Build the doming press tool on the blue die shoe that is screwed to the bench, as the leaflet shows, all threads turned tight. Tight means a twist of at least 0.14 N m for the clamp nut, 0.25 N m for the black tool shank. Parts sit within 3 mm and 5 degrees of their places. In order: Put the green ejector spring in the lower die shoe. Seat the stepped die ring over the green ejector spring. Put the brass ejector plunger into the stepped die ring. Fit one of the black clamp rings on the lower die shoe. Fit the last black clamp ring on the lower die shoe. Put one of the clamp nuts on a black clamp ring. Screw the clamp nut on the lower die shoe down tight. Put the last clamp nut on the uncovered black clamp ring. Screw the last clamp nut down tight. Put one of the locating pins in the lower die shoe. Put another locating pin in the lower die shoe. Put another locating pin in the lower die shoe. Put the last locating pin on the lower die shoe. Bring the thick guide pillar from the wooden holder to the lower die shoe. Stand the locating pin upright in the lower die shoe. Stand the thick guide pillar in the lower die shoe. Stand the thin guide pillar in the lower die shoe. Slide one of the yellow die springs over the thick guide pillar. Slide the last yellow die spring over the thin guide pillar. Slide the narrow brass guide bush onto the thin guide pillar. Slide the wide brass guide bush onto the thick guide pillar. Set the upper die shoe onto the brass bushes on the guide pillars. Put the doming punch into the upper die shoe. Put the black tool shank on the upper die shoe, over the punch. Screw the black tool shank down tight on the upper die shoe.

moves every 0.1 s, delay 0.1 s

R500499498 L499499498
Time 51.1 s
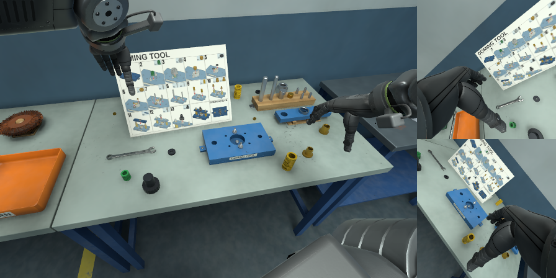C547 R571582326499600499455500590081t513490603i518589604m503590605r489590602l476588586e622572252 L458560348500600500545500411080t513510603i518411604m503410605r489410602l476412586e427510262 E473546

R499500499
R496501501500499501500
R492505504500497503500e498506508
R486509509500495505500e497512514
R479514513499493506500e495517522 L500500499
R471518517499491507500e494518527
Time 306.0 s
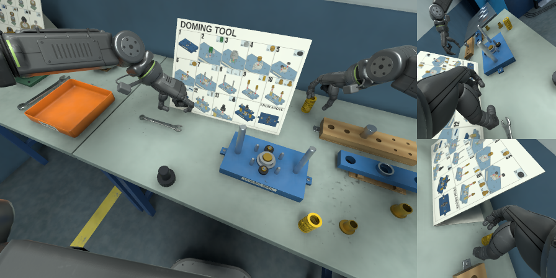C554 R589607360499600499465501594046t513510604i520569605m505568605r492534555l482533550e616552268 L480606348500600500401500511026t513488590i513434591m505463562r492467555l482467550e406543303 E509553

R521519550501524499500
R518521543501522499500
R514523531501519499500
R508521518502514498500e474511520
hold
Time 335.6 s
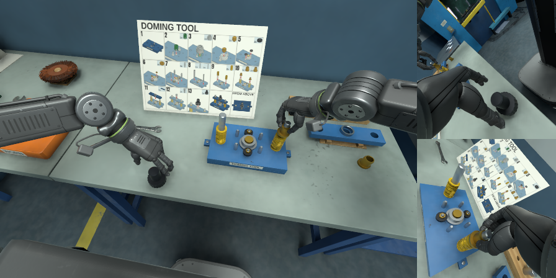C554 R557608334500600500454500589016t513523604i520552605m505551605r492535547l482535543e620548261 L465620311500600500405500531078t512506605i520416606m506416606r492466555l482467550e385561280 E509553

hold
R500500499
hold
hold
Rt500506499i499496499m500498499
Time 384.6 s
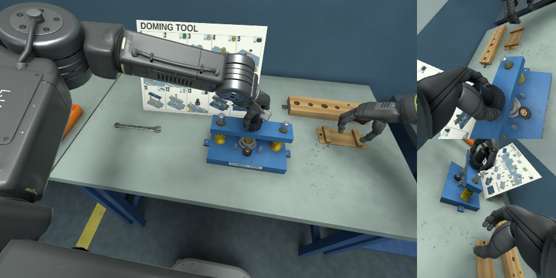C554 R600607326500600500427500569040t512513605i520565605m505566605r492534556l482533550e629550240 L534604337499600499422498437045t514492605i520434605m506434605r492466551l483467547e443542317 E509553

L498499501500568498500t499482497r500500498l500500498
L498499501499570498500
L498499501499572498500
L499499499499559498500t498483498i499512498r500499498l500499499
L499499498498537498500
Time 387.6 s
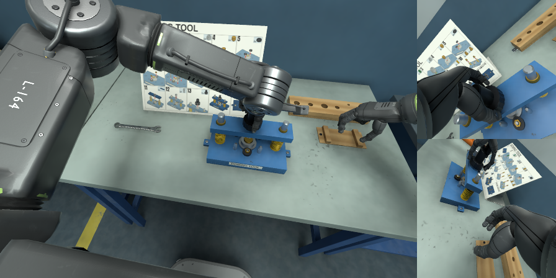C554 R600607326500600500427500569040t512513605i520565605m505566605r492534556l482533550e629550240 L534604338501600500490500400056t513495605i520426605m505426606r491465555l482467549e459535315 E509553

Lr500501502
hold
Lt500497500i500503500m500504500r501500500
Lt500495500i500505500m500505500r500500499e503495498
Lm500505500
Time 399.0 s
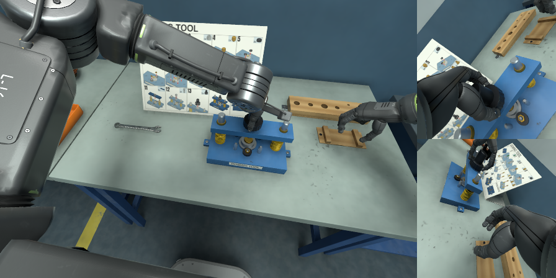C554 R600607326500600500427500569040t512513605i520565605m505566605r492534556l482533550e629550240 L535604337499600499447499415045t513491604i520433605m505432605r492467551l482467545e452531315 E509553

L498499500500562499500
L499499501500560498500t499481497r500499498l500499499e483544507
L499499501500561498500
L499499501499565498500
L499500500499569499500t497481497r500499499l500499499
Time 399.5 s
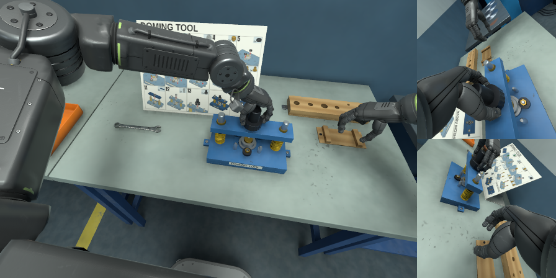C554 R600607326500600500427500569040t512513605i520565605m505566605r492534556l482533550e629550240 L535604338498600501401498487045t514491604i520433605m505433605r492466549l482466544e442542317 E509553

L499499499498559498500e534531503
L499499498498539498500
L499499498
hold
Lt496481497r500499499
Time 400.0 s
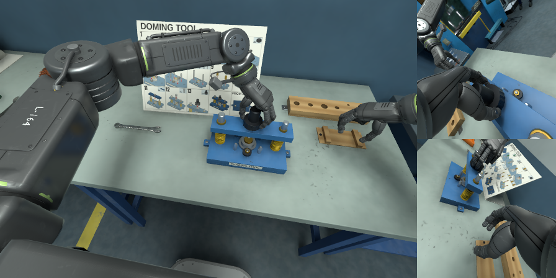C554 R600607326500600500427500569040t512513605i520565605m505566605r492534556l482533550e629550240 L534605338500600500415500553045t514491604i520433605m505433605r492465548l482465543e451555318 E509553

hold
L499499499500499500500t497487498i500507499m500507499
L499499499500496500500t499496500i500502500m500502500
L499499499501489500500t500501500i500499500m500499500r500501501
L499499499501470501500t500501500i499498500m500499500
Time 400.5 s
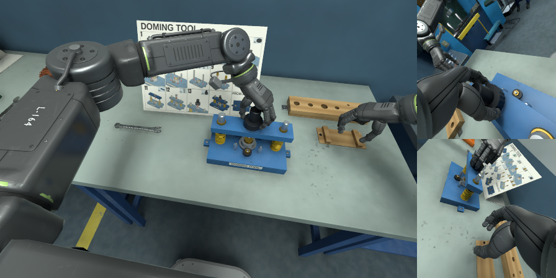C554 R600607326500600500427500569040t512513605i520565605m505566605r492534556l482533550e629550240 L535605338500600500416500554046t514491604i521433605m505432605r492464547l482465543e451555318 E509553

L499499500501452501500t500501500i499498500m500498500e472473497
L499499499500441500500t500502500i499498500m500497500
L498499497500438498500t500504500i500496500m500496500r500500501l500500501e488443492
L499498496500439498500t500503500i500496500r500501504l500501504
L498498496500442498500t499501500i500498500m500498500r500501503l500501503e512455492
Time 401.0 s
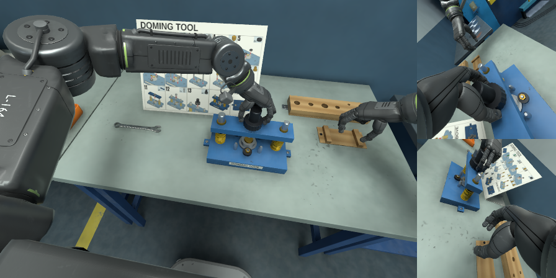C554 R600606326500600500427500569040t512513605i520565605m505566605r492534556l482533550e629550239 L535604338498600501400498497053t514494604i520428605m505428605r492465548l482465543e443543317 E509553

L499499497500441498500l501502503
L499499499500437498500r500500502l501502503
L500498500501433498500e534494499
L501497500502430499500r500500503
L501498500502437500500e549493495
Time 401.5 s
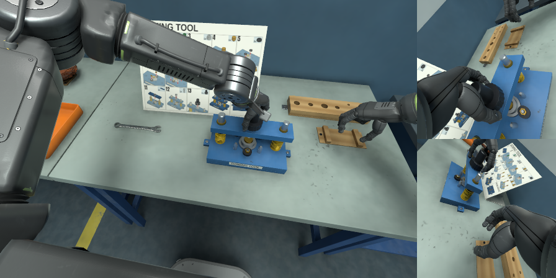C554 R600607326500600500427500569040t512513605i520565605m505566605r492534556l482533550e629550240 L534605337499600499436498423056t513495604i520426605m505427605r492466553l482468548e449531315 E509553

L500498499502456500500l500499501
Lr500500501
hold
Ll500500501
Lr499500501
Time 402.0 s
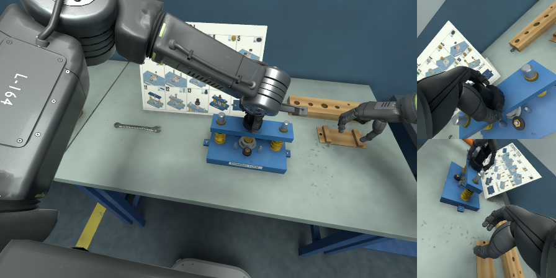C554 R600607326500600500427500569040t512513605i520565605m505566605r492534556l482533550e628550240 L535604337501600500488500401056t513495604i520426605m505427605r492466555l482467549e461529313 E509553

Lt500498500i500501500m500502500
L499500499t500495500i500505500m500505500r499500500
Lt500495500r500500499
Lt500495500i500505500m500505500
Lt499500500i500505500m500502500
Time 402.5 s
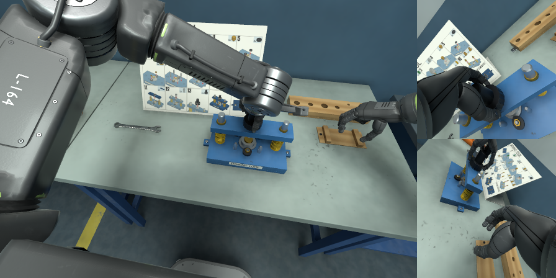C554 R600607326500600500427500569040t512513605i520565605m505566605r492534556l482533550e629550240 L535604337500600500488500401049t513492604i520430605m505430605r491466556l482468550e462529313 E509553

Li500502500m501500500
Lt500493500i500502500m500503500l500500499
Lt501485499i499505500m500506499r500500498l500500498
L499499499500502500500t501480497i499508499m500509498l501500498
L499500499500519500500i499509499m500509498r500500497l501499498
L499500499500541500500t501481497i499510499m500511498l501499498
L498500499500560500500r500500498l501500498e453515507
L498500499499570500500m500510498r500500498l500500498
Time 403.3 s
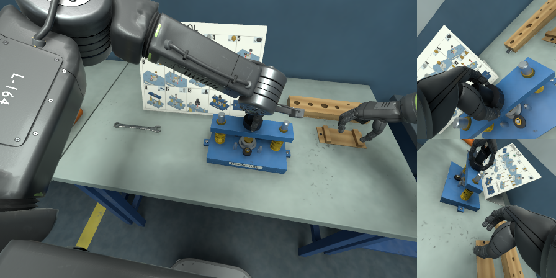C554 R600607326500600500427500569040t512513605i520565605m505566605r492534556l482533550e628550240 L535604337500600500472500404045t513490604i520433606m505432605r491466553l482467547e458529314 E509553

L498500499500570500500
L498499500500567499500r500500498l500500498
L499499500500563499500e483529505
L499499501500561498500r500499498l500499498
L499499501500562498500
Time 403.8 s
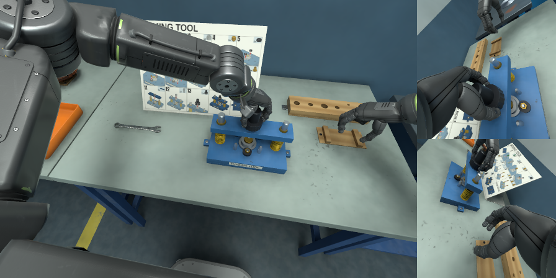C554 R600607326500600500427500569040t512513605i520565605m505566605r492534556l482533550e629550240 L534604337498600500406498465045t514490604i520432606m505432605r491466550l482467545e443536316 E509553

L499500501499566498500e520552507
L499500500498568498500t498481497r500499498l500499499
L499499499498554498500
L499499498
hold
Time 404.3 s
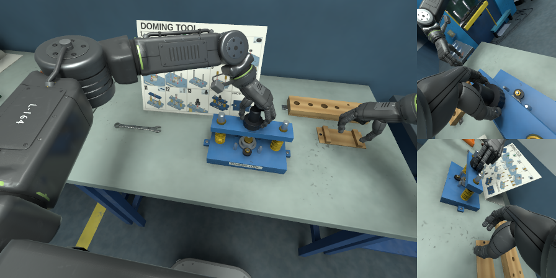C554 R600607326500600500427500569040t512513605i520565605m505566605r492534556l482533550e629550240 L534605338499600501413499548045t515490605i520432606m505432605r491465548l482465543e450554318 E509553

hold
Lt496481497r500499499
hold
L500499499500499500500t498490499i499505499m500505499
L500499499500496500500t501499500i500501500m500501500r500501500
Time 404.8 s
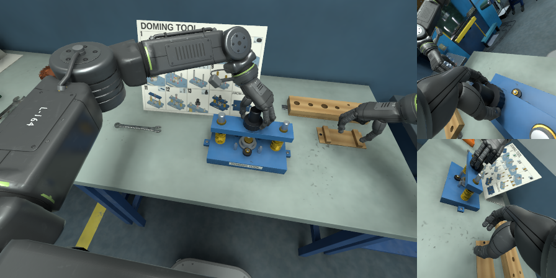C554 R600607326500600500427500569040t512513605i520565605m505566605r492534556l482533550e629550240 L534605338500600500419500558045t514490605i520432606m505432605r492464547l482465542e452556318 E509553

L499499499500485500500t501501500i500499500m500499500e490493501
L499500499500466501500t500501500i500498500m500498500
L498500500500448500500t500501500i500498500m500497500
L498499498500438500500t500502500i500497500m500497500e474456495
L499498497500435498500t500503500i500496500m500496500r500501503l500500501
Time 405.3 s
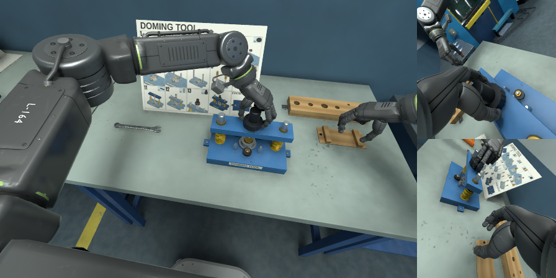C554 R600607326500600500427500569040t512513605i520565605m505566605r492534556l482533550e628550239 L534605338498600501405498532050t515493605i521430606m505430605r492465547l482465542e446551318 E509553

L499498496500438498500t499502500l501502504e505437489
L499498496500441498500t498501500r500501506l500501503e513454491
L499498497500440499500i499500500l500501505
L499498499501436499500
L500498501502433499500r500500502l501501503
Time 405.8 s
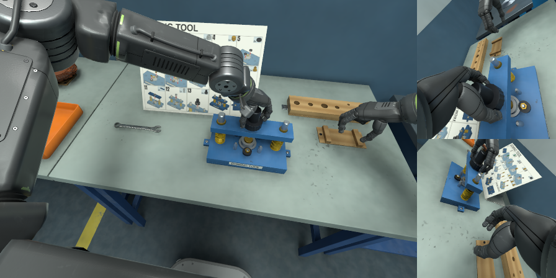C554 R600607326500600500427500569040t512513605i520565605m505566605r492534556l482533550e629550240 L534605337498600499414498449056t513495605i520426606m505426605r492466553l482467547e446531315 E509553

L500498501503432499500r500500502l501500501e544497498
L501498500502432499500l500500501e553495494
L500498499502435500500l500500501e557492490
L499498498502452501500
L499498498
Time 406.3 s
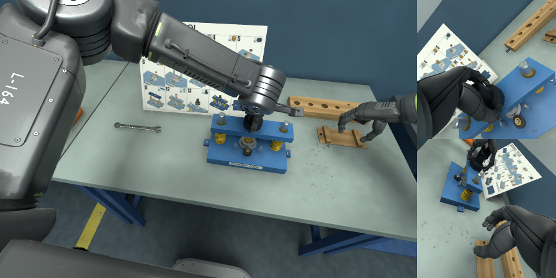C554 R600607326500600500427500569040t512513605i520565605m505566605r492534556l482533550e629550240 L535605338501600499488499401056t513495605i520426606m505426605r492466555l482467550e462528313 E509553

L499499498501489501500
hold
Le504500499
hold
hold
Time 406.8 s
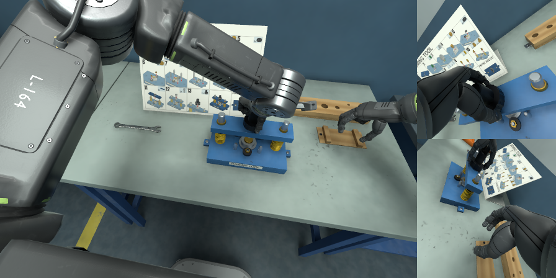C554 R600607326500600500427500569040t512513605i520565605m505566605r492534556l482533550e629550240 L535604337500600500512500401056t513495605i520426606m505426605r492466555l482467550e468528311 E509553

hold
Lt500495500i500504500m500505500
hold
Li500504500m500505500
Lt499500500i500504500m500505500
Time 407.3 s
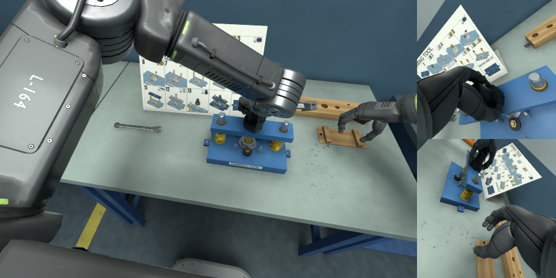C554 R600607326500600500427500569040t512513605i520565605m505566605r492534556l482533550e629550240 L535604337500600500512500401049t513492605i520430606m505430605r492466555l482467550e468527311 E509553

Li500504500m501500500
Li500505500
Lt500493499i500502499m500503499
Lt501486499i500505500m499507499r500500498l500500498
Lt501481497i499508499m499510498l501500498
Lt501482498i499509499r500500497
L499499499500512500500t501481497i499510498m500511498l501500498
L499499499500533500500i499510499r500500498
L498499499500553500500r500500498l500500498e454508510
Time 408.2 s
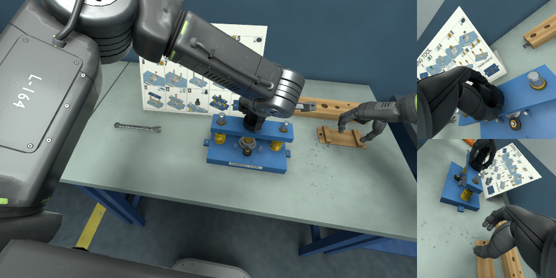C554 R600607326500600500427500569040t512513605i520565605m505566605r492534556l482533550e628550240 L535604337500600500506500400045t513490604i520433605m505432605r492466553l483467547e468527311 E509553

L498499499500565500500
L498500499500569500500r500500498l500500498
L498500499500569500500
L498500499500567500500t499481497r500500498l500499498
L498499500500563499500
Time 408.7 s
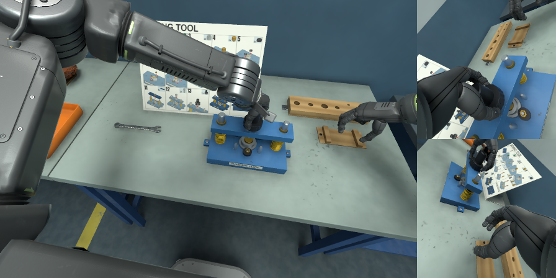C554 R600607326500600500427500569040t512513605i520565605m505566605r492534556l482533550e629550240 L535605337498600500427499432045t514490604i519433605m505432605r492466551l482467545e450530315 E509553

L499499500500560498500e483534507
L499499501500561498500t498481497r500499498l500499499
L499499501499566499500
L499500501499570499500
L499500500498571499500e541541504
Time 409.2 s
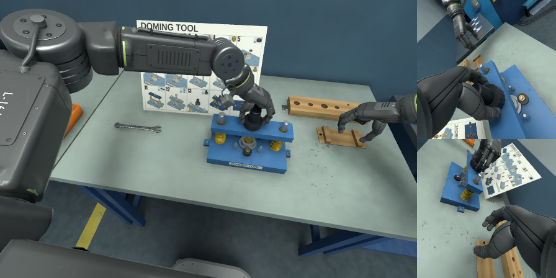C554 R600607326500600500427500569040t512513605i520565605m505566605r492534556l482533550e629550240 L535605338498600502401498512045t515490604i520433605m505432605r492465548l482465543e443544317 E509553

L499499498498555498500
L499499498498534498500
Lt496481497r500499499
hold
hold
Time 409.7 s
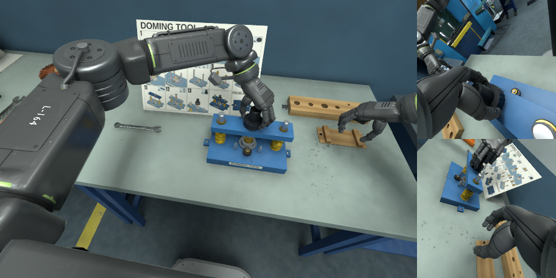C554 R600607326500600500427500569040t512513605i520565605m505566605r492534556l482533550e629550240 L534604338501600500424500565045t515490604i520433606m505432605r492465548l482465543e454554318 E509553

hold
L500499499500497501500t497488499i500506499m500506499
L500499499500490500500t500498500i500501500m500501500
L499499499500472501500t500501500i500499500m500499500
L499499500500453500500t500501500i499498500m500498500e467480499
L498499499500439500500t500501500i499498500m500498500
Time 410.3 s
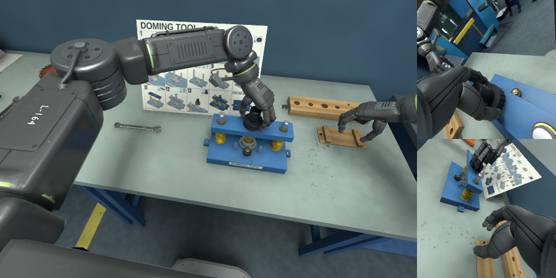C554 R600607326500600500427500569040t512513605i520565605m505566605r492534556l482533550e629550240 L535604338500600500418500557048t515492605i520431606m505431605r492464547l482465543e452554318 E509553

L498499498500433499500t500502500i500498500m500497500
L499498496500435498500t500503500i500496500m500496500r500500501l500500501
L499498496500440498500t499503500i500497500r500501503l501502502
L499499496500442498500t499501500l500501504e515458491
L498499497500439499500t499500500r500501505l500501503e516484497
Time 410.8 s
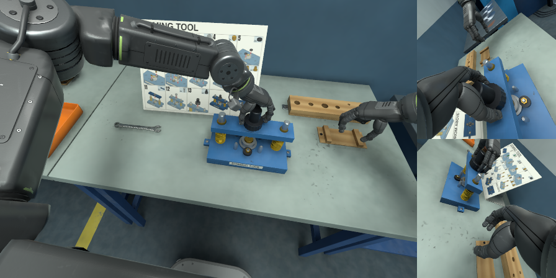C554 R600606326500600500427500569040t512513605i520565605m505566605r492534556l482533550e629550240 L535604338498600501403498475055t514495605i520427606m505427605r492465549l482466544e445534315 E509553

L499499499501434498500t499500500
L500497501502430498500r500501505l500500501e536500500
L501497501503429499500r500500502l500500501
L501498500502429500500r500500502l500500501e557495493
L500498498502439500500l500500501e555493490
